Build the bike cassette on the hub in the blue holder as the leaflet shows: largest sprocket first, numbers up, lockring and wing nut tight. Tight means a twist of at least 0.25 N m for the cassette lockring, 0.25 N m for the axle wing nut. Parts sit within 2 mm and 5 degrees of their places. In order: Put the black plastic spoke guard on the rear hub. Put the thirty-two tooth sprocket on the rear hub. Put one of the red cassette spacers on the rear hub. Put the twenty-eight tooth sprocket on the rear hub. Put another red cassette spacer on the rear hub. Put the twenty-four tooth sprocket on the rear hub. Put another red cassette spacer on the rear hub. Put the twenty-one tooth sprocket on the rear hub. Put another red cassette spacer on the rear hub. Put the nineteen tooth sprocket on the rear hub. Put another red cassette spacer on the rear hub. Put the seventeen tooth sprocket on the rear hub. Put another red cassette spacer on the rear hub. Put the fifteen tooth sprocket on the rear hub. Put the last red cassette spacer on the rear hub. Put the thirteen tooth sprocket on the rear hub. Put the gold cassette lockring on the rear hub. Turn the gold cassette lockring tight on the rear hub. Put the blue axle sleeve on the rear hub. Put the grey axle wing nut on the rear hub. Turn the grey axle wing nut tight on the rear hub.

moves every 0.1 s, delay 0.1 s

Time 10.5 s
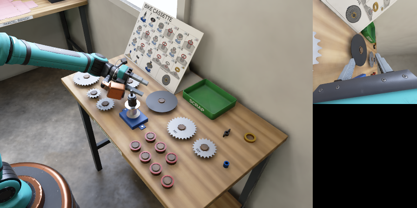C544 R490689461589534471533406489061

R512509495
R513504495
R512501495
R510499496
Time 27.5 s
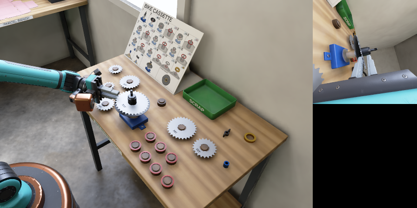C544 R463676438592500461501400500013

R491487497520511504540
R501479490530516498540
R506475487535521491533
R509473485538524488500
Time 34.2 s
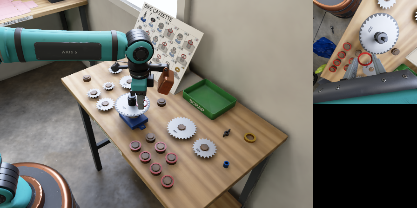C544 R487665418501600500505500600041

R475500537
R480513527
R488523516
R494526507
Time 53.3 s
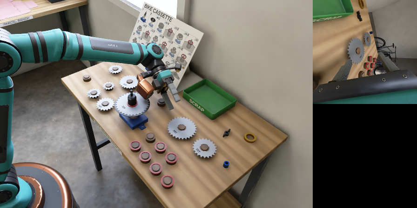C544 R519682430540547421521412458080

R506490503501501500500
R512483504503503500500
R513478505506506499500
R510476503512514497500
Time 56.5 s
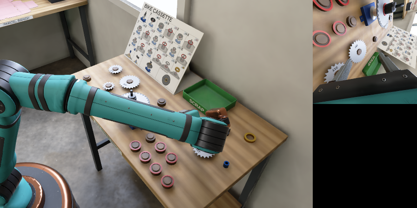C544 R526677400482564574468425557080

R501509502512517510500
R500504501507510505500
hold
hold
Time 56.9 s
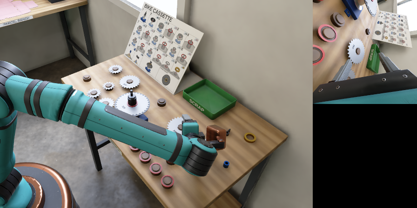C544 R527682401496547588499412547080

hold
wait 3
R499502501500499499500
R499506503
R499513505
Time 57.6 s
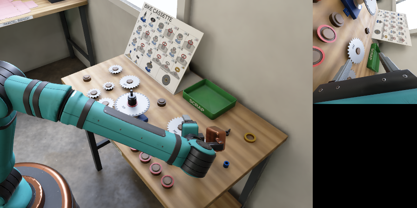C544 R527682401497547588499412547080

R499517507
R499519508
R499517509
R498512510
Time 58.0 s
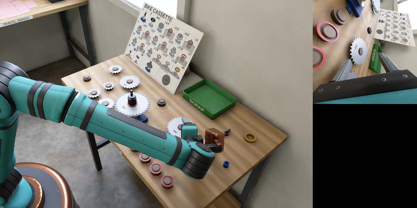C544 R527688403497547588498412547080

R498506511
R498501513
R498499513
R498498512
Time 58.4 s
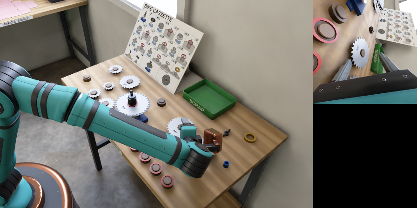C544 R527692407497547588498412547080

R498498508
R499498505
hold
hold
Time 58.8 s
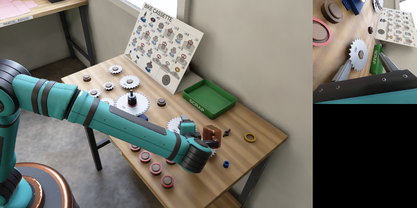C544 R526691410497547588498412547080

R499498500500500500460
R498498500500500500460
R498498500500500500460
R498499500500500500460
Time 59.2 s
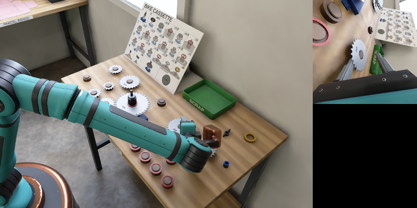C544 R527691410497547588498412547055

R499499500500500500463
hold
hold
hold
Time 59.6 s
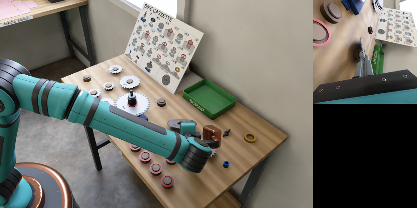C544 R527692411497547588499412547001

hold
hold
R498493500
R497486500
R489475502503500499500
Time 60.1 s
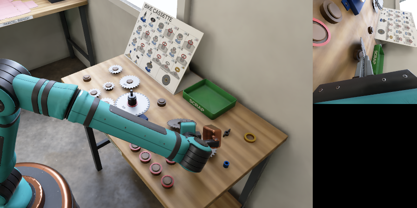C544 R526691411497547588499412547001

R480467504506500500500
R467460507510500500500
R458458510512500500500
R452456511514500500500
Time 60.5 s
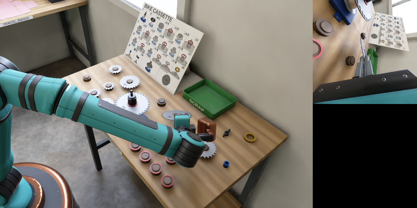C544 R519680412497540591499408540001

R449457511515500500500
R449457511516500501500
R449459511515500501500
R449465511515500501500
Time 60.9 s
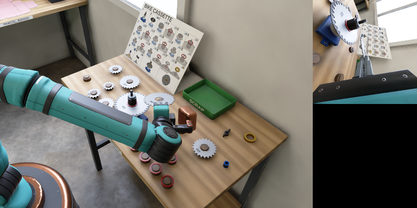C544 R502665416497523597499403523001

R448476511515499501500
R450494510514499501500
R456511509512499500500
R468524507509500500500
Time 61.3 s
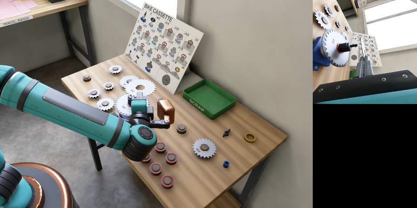C544 R485659420497507600500400507001

R480529504506500500500
R491526502
R496519500
R498510500
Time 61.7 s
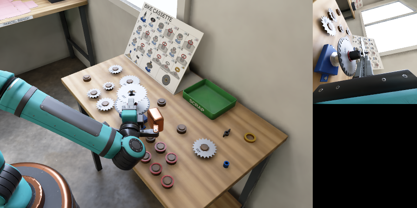C544 R478668422497500600500400500001

hold
hold
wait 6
R499501501500499500500
R499504501
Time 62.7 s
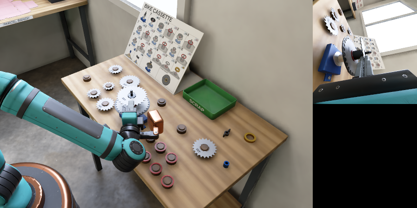C544 R478670422497500600500400500001

R499509501
R498511500
R498512500
R498509500
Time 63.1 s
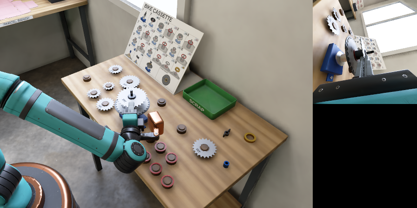C544 R478673422496500600500400500001

hold
hold
hold
R499499499500500500512
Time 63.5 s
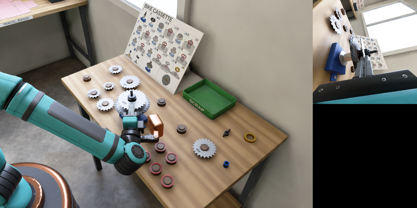C544 R478676422496500600500400500001

hold
hold
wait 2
R499498496
R499498491
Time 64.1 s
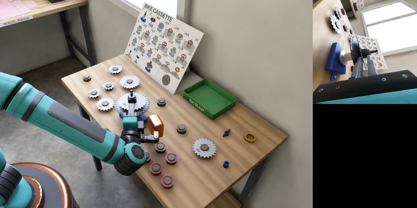C544 R478676422496500600500400500013

R499499483499500500500
R499500478498499500500
R500502477492497501500
R500505480485495504540
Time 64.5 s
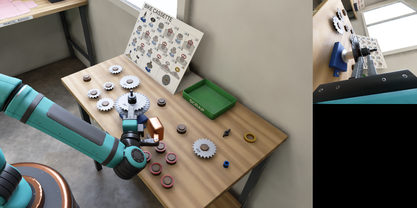C544 R478676418496501600500400501013

R499508485478493508540
R498511488473492512540
R498512489469492512520
R499512489467493510500
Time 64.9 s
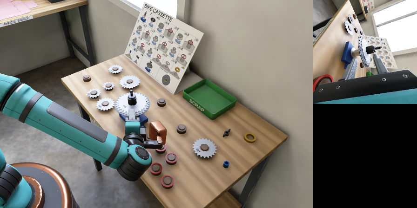C544 R478679411488522597508403523054

R499512489466495507500
R499512487465496505500
R500512486465498502500
R501511486465499500500
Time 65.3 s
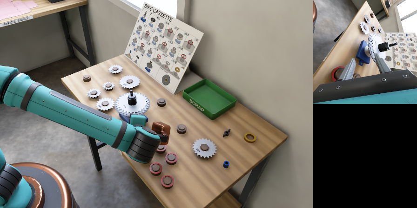C544 R478684407477556580515421560056

R502510486466500497500
R502510485466501495500
R503510484466502492500
R504509484467503489500
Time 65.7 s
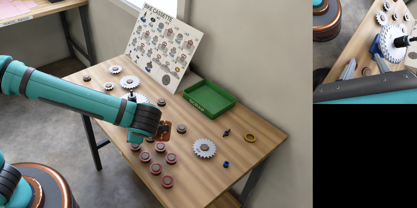C544 R479688402477584550515452587056

R504508485469503487500
R504507486471502486500
R504505488477502487500
R503503492483501490500
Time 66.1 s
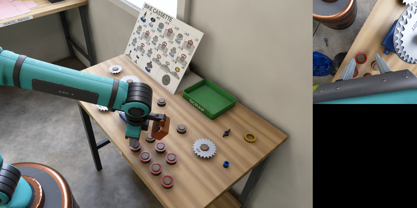C544 R481692397491598515514486598056

R501501495491501494500
R499500498496500497500
hold
hold
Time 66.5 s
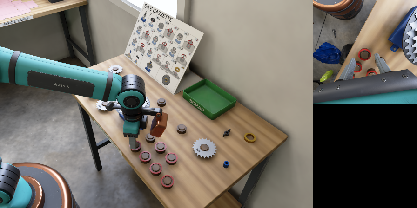C544 R482693394500600500514500599056

hold
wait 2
R499502500
R499506500
R499512500
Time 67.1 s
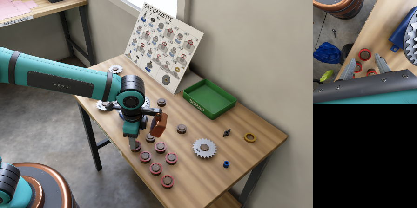C544 R482693394500600500514500599056

R499515500
R499515500
R499511501
hold
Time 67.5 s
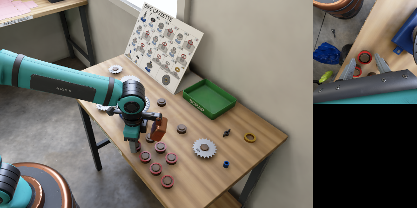C544 R482698394500600500514500599056

R498501500
hold
R499499500500500500460
R499499500500500500460
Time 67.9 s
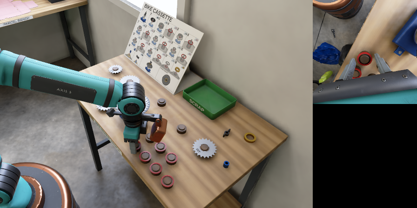C544 R482700395500600500514500599056

R499499500500500500460
R499499500500500500490
R499496500500500500490
R499491500500500500490
R498481501
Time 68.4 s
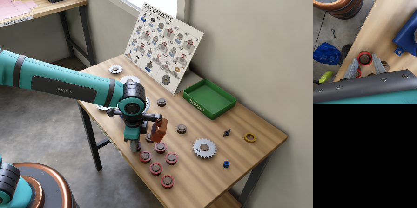C544 R482699395500600500514500599042

R498470504
R498460511
R497453519
R496448527
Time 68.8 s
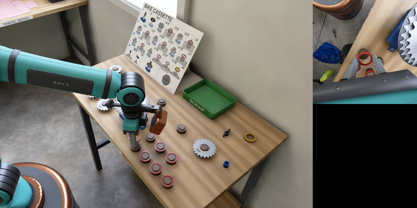C544 R482689397500600500514500599042

R495446532
R494446534
R494449536
R494458541
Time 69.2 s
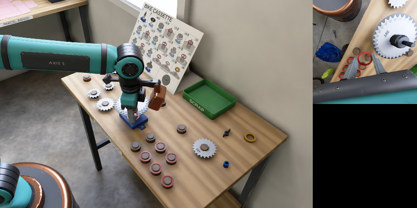C544 R480671408500600500514500599042

R493471548
R493487552
R493500549
R494513538
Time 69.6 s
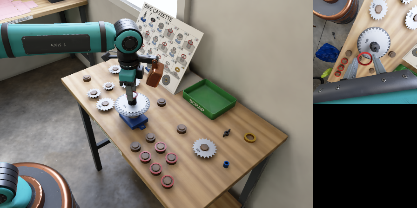C544 R479662424500600499514501599042

R496523523
R498527511
R499523503
R499515500
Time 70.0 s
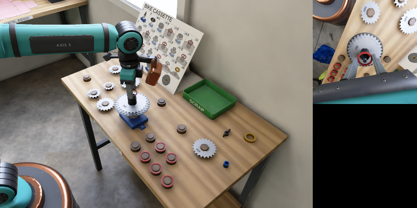C544 R478669432500600500514500599042

hold
hold
R498499500
hold
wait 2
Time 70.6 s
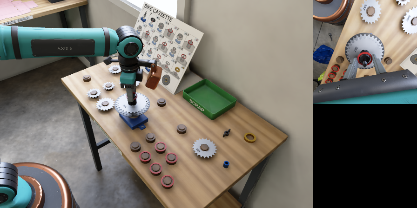C544 R478672432500600500514500599042

hold
R499499499
R499500499
R499502499
R499503500
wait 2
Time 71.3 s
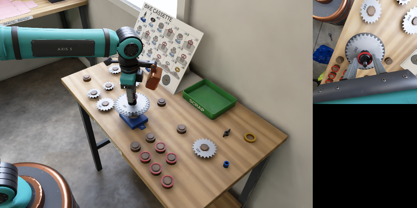C544 R478673432500600500514500599042

hold
R499502499
R499505499
R499510499
R499513500
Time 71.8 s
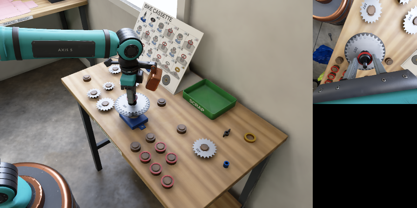C544 R478675432500600500514500599042

R499513500
R499510500
hold
hold
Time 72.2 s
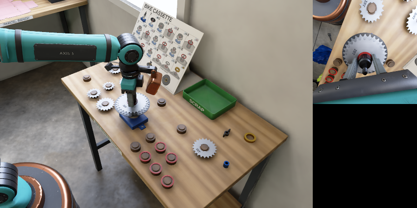C544 R478679432500600500514500599042

R499499500
hold
hold
R499499500500500499513
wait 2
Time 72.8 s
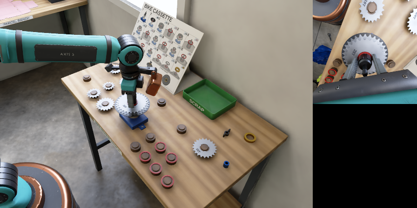C544 R478680432500600500514500599054

hold
R498494500
R498487501
R497473506
